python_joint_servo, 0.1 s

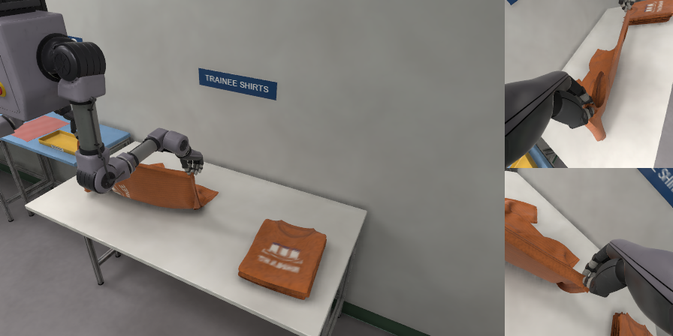R joints -10 -1 104 5 -59 -10, 422 -248 1070, -1 0 -100, 99 15 -1, 0, tips 15 46 121, 22 59 125, 5 59 125, -11 54 121, -30 55 109. L joints -14 20 121 39 -85 -20, 329 271 1129, -26 -3 -96, -78 59 20, 0, tips 16 -49 120, 21 -58 126, 5 -59 126, -11 -52 121, -29 -53 109. Torso joints 800. Base. Camera -598 -1054 1900, 76 38 -53, 46 -89 2
right.servo_j([-0.166, -0.026, 1.816, 0.080, -1.026, -0.180])
right.gripper.move(0.000)
right.move_thumb(0.015, 0.046, 0.121)
right.move_index(0.022, 0.059, 0.125)
right.move_middle(0.005, 0.059, 0.125)
right.move_ring(-0.011, 0.054, 0.121)
right.move_little(-0.030, 0.055, 0.109)
left.servo_j([-0.251, 0.345, 2.118, 0.681, -1.491, -0.355])
left.gripper.move(0.000)
left.move_thumb(0.016, -0.049, 0.120)
left.move_index(0.021, -0.058, 0.126)
left.move_middle(0.005, -0.059, 0.126)
left.move_ring(-0.011, -0.052, 0.121)
left.move_little(-0.029, -0.053, 0.109)
torso.move(0.800)
base.move(0.000, 0.000, 0.000)

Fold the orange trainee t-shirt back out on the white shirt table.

right.servo_j([-0.194, -0.021, 1.793, 0.074, -1.009, -0.181])
right.move_thumb(0.019, 0.066, 0.111)
right.move_index(0.021, 0.043, 0.119)
right.move_middle(0.005, 0.050, 0.121)
right.move_ring(-0.011, 0.053, 0.121)
left.servo_j([-0.285, 0.310, 2.099, 0.641, -1.483, -0.366])
left.move_thumb(0.019, -0.066, 0.111)
left.move_index(0.019, -0.040, 0.118)
left.move_middle(0.005, -0.050, 0.122)
left.move_little(-0.030, -0.053, 0.109)
